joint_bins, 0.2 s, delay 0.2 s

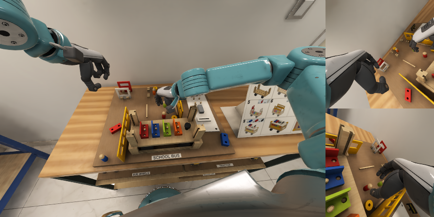R joints 100 48 -100 129 48 -66 71, 463 -119 104, 4 2 -100, 93 36 4, 44, tips 15 18 124, 24 76 125, 7 76 125. L joints 110 38 -80 113 77 -79 54, 492 86 257, -1 0 -100, -91 41 1, 18, tips 17 -24 106, 17 -70 108, 6 -43 74. Torso joints 282. Base. Head -16 50. Camera 152 -21 482, 62 -18 -77, -28 -96 0

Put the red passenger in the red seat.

128 128 128 128 127 128 128 116 128 128 128 128 128 128 128 128 128 128 128 128 128 128 128 128 48 128 128 128 128 128 128 128 128 128 128 128 128 128 128 128
